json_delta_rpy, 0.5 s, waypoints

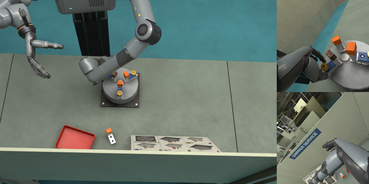R 518 -138 627, 47 85 -22, 81 -52 -28, 96, tips 17 -13 122, 29 106 123, 6 107 125, -18 107 121. L 339 58 149, 0 0 -100, 67 -74 0, 17, tips 14 -23 124, 26 -70 125, 6 -44 66, -13 -41 59. Camera 1108 42 1641, -38 10 -92, 15 99 5

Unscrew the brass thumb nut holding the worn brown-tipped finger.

{"right": {"position": {"x": -0.4, "y": 1.3, "z": 0.4}}, "left": {"position": {"x": -1.2, "y": 2.3, "z": 0.0}, "rotation": {"roll": 0.3, "pitch": 0.0, "yaw": -32.2}, "grip": 0.20, "thumb": {"thumb_x": 1.5, "thumb_y": 1.5, "thumb_z": 0.0}, "index": {"index_x": -0.3, "index_y": -1.8, "index_z": 0.0}, "middle": {"middle_x": 0.0, "middle_y": -0.4, "middle_z": 8.9}, "ring": {"ring_x": 0.1, "ring_y": 1.1, "ring_z": 7.4}}}
